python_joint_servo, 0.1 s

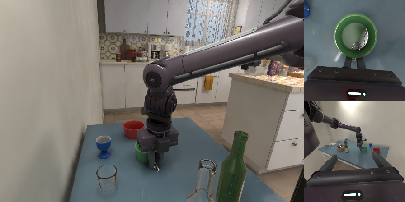R joints -37 46 18 143 -52 27 -141, 285 -66 294, 16 98 -11, 99 -16 -4, 110. L joints 42 70 -62 76 -65 -7 -128, 445 477 13, 7 -5 -100, -61 -80 0, 14. Torso joints 784. Camera 248 856 354, 47 -83 -31, -86 -50 3
right.servo_j([-0.654, 0.802, 0.309, 2.489, -0.908, 0.466, -2.458])
right.gripper.move(0.110)
left.servo_j([0.729, 1.216, -1.079, 1.324, -1.129, -0.125, -2.229])
left.gripper.move(0.014)
torso.move(0.784)

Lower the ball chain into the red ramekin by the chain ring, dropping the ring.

left.servo_j([0.733, 1.238, -1.072, 1.350, -1.143, -0.121, -2.217])
left.gripper.move(0.011)
